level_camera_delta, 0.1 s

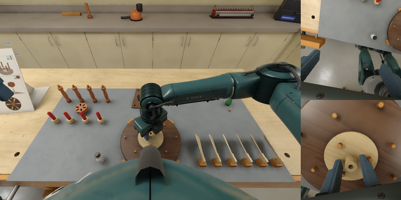R 1 458 243, -1 100 0, 77 0 64, 32. L -317 154 161, 0 100 0, 100 0 0, 110. Base. Head 0 47. Camera 523, 0 73 68, 100 0 0

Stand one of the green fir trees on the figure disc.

R501485501500500500500 L500500500
